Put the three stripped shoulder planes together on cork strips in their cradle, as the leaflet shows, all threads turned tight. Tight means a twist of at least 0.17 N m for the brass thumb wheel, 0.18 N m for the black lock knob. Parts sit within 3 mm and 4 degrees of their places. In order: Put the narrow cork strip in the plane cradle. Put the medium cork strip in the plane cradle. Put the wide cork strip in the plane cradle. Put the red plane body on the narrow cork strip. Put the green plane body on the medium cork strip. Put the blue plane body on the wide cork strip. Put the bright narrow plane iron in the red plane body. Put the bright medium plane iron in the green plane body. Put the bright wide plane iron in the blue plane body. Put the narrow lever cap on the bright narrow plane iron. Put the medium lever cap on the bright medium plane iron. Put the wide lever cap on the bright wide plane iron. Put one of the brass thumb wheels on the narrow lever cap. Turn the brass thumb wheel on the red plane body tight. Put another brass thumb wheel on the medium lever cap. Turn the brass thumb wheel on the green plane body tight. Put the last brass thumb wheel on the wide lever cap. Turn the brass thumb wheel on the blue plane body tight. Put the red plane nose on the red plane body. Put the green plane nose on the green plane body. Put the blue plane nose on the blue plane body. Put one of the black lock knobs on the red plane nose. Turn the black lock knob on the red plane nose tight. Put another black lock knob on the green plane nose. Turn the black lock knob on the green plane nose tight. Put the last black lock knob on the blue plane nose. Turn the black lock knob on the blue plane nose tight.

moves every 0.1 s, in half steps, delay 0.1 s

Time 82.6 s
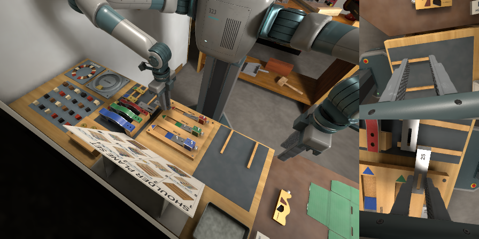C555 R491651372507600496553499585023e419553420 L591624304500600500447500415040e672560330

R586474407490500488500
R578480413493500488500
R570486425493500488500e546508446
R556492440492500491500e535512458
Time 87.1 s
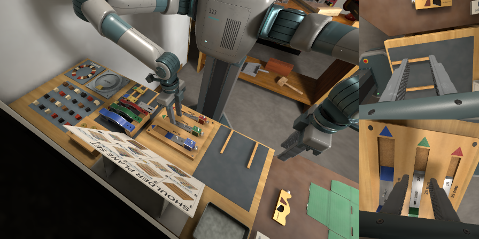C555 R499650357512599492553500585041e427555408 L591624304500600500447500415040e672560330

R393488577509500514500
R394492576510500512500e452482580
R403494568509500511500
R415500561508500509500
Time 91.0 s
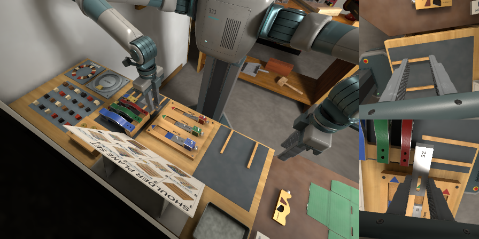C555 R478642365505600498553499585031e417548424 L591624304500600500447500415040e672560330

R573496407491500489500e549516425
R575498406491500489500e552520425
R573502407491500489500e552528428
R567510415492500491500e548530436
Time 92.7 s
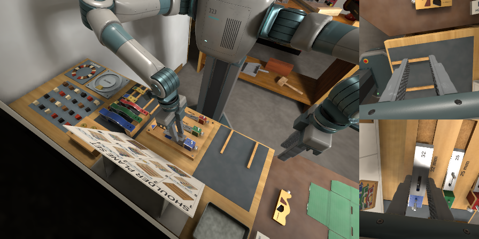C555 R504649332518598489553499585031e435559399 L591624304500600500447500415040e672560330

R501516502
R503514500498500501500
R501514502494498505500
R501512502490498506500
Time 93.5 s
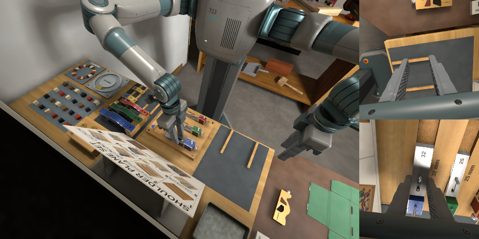C555 R504654332518598490553499585031e436562398 L591624304500600500447500415040e672560330

R500506503491498505500
R500506503
Re503498497
hold
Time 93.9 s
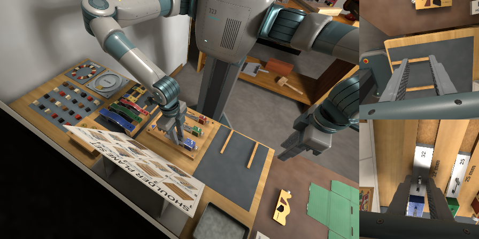C555 R504655331518598489553500585031e436563397 L591624304500600500447500415040e672560330

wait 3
R500500503500500500510
R500500503500500500509
hold
hold
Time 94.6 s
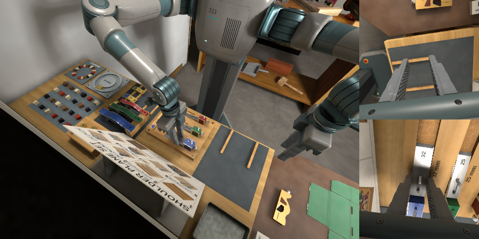C555 R504656331518598489553500585031e437562397 L591624304500600500447500415040e672560330

hold
hold
R498494504
R497482505
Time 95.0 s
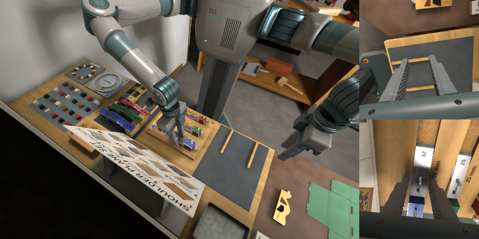C555 R504656331518598489553499585040e437562397 L591624304500600500447500415040e672560330

R494470508498498501500
R477458519500488503500
R457452533501478504500
R428454551503464503500
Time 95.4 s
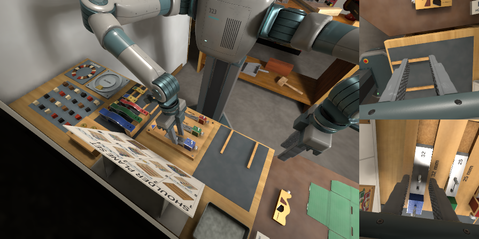C555 R503652332517598490551500586040e435560398 L591624304500600500447500415040e672560330

R406462566504452505500
R391474576502446506500
R388482578502444509500e441494576
R388488578502442509500e445492578
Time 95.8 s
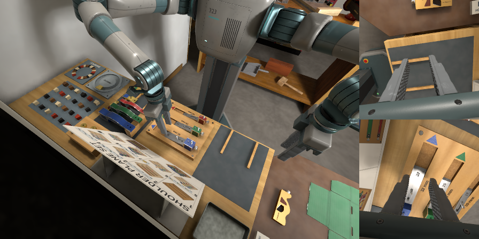C555 R489646342516599495528500596040e425557409 L590624304500600500447500415040e672560330

R388488578502442509500
R387490580502442509500
R388490581502442509500
R387490580499442508500
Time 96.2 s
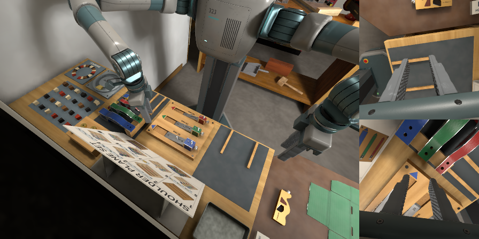C555 R469644354512599500494501600040e415556424 L591624304500600500447500415040e672560330

R387488580499442508500e459498592
R387488580498444510500e463494596
R387490580498444510500
R389494580496442508500
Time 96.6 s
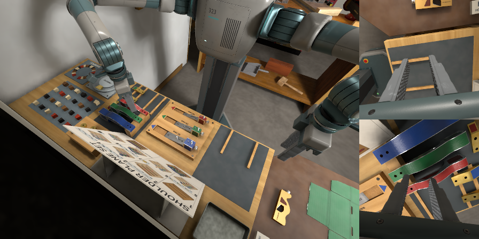C555 R449642368507600502461501592040e407556441 L590624304500600500447500415040e672560330

R388496578496442508500
R399504572497448505500
R414514562497456505500e485514581
R435524547498468504500
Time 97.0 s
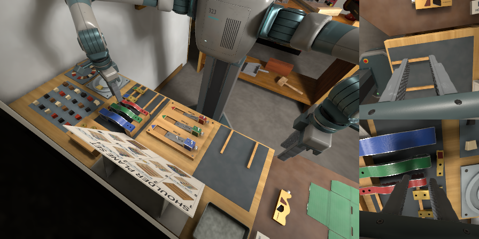C555 R430641380502600501433501574040e402558459 L590624304500600500447500415040e672560330

R456530532498478504500
R476528518500486503500
R489522509
R498512504
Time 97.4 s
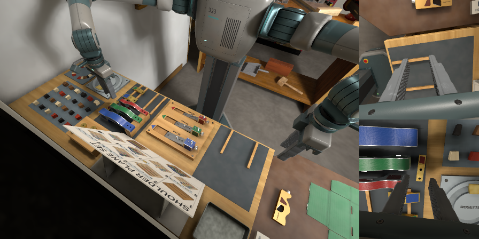C555 R421646386501600500422500562040e400561468 L590624304500600500447500415040e672560330

R500506503
hold
hold
hold
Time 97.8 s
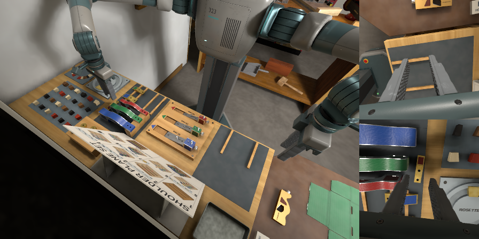C555 R421648387500600500421500561040e400562468 L590624304500600500447500415040e672560330

R504504505
R506514508500498500500
R505528509
R504540507
R501548504500498500500
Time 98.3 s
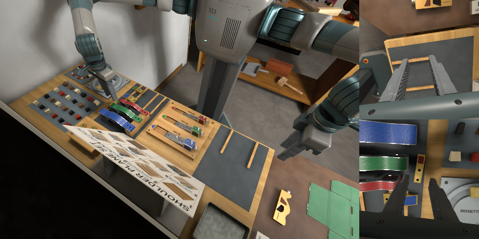C555 R421651388500600500420500560040e400563468 L590624304500600500447500415040e672560330

R501550502
R501544502
R501536502
R500526503
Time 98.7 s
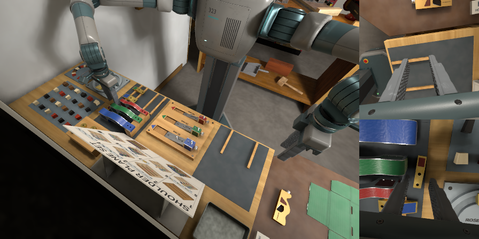C555 R421660388500600501420500560040e400567466 L590624304500600500447500415040e672560330

R500518503
R501510502
hold
hold
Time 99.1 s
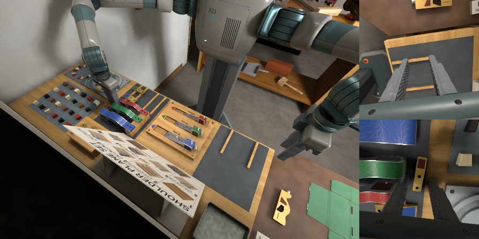C555 R421663388500600501420500560040e400569466 L590624304500600500447500415040e672560330

hold
R501498502498500501460
hold
hold
R500498503
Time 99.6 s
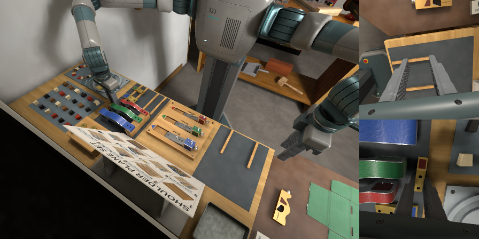C555 R421663388500600500420500560017e400569466 L590624304500600500447500415040e672560330

R500496503
R500484503e500488500
R501466502e502478499
R501440502
R506420500502502499500
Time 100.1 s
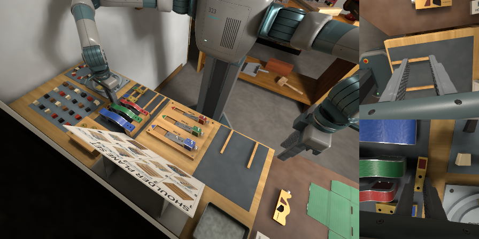C555 R421661388500600500420500560017e400567466 L590624304500600500447500415040e672560330

R525404495502510499500
R551402489503522497500
R585424480505536496500
R613452473506546495500e513468429
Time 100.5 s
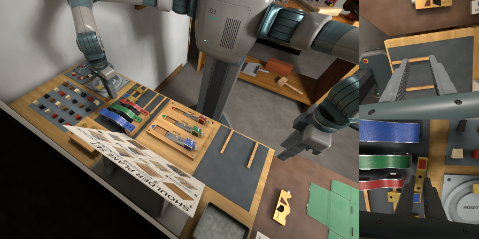C555 R425646387500600500423500564017e401561467 L590624304500600500447500415040e672560330

R631476466505554493500e519472411
R638490465504556492500e524476404
R638496465504558492500
R638498468502558490500
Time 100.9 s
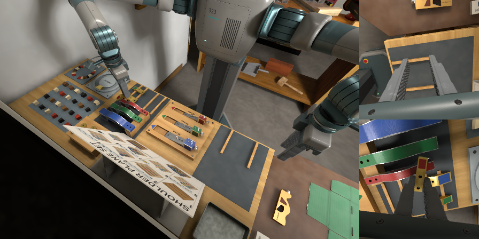C555 R445640382503600503445499584017e404555453 L590624304500600500447500415040e672560330

R638500468502558490500
R639500467502558490500e537494404
R638500465501558492500e541490406
R638498465499560490500e548492405
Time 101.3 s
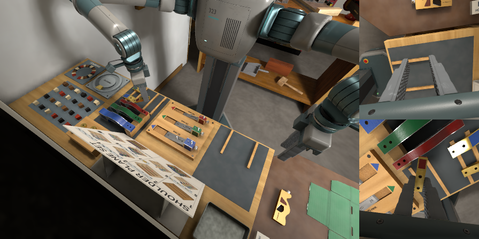C555 R469640376509600503477499597017e409554437 L590624304500600500447500415040e672560330

R638498465498560491500e549494409
R636498466497558490500e556494408
R636500466497558490500
R635502468497558490500
